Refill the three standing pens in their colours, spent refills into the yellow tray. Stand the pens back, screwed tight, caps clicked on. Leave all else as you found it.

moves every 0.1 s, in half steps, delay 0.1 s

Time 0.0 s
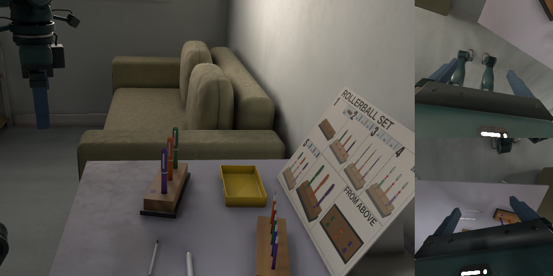C523 R428565428500600501462499592110e389503365 L402573502500600500537500407110e375527572

hold
B500499500
B502495499
B504491497
B505486496
B506481495
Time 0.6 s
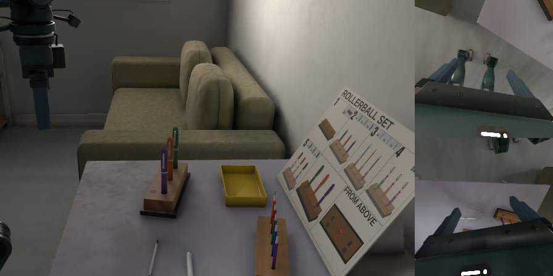C523 R430565426500600501463499593110e391503362 L404573499500600500537500407110e378527569

B508477494
B510473493
B511470492
B512467491
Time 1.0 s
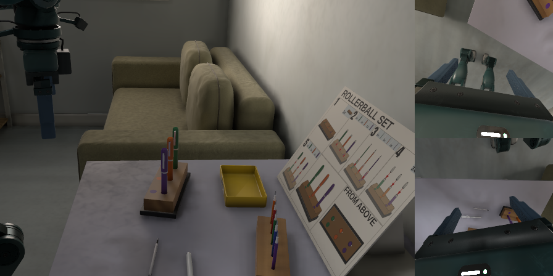C523 R436565416500600501464499593110e396503351 L412573490500600500535500406110e388527559

B512465491
B513463490
B514462490
B514462490
